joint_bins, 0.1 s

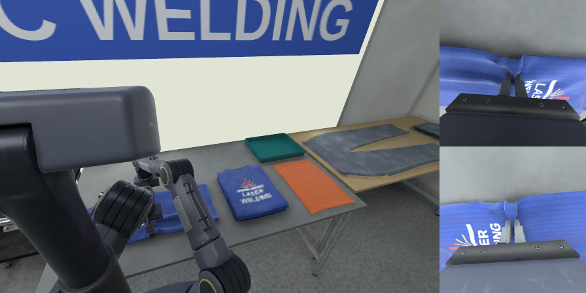R joints -23 69 -6 49 -14 70 -154, 618 -3 845, 0 0 -100, 0 -100 0, 6. L joints -71 60 -55 106 39 36 0, 442 -2 848, 22 0 -98, 0 100 0, 9. Torso joints 470. Base. Camera -175 -94 1614, 80 -28 -54, -31 -95 3

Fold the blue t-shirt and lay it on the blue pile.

127 125 129 125 128 134 128 10 123 124 123 127 123 135 131 10 128 128 128 128
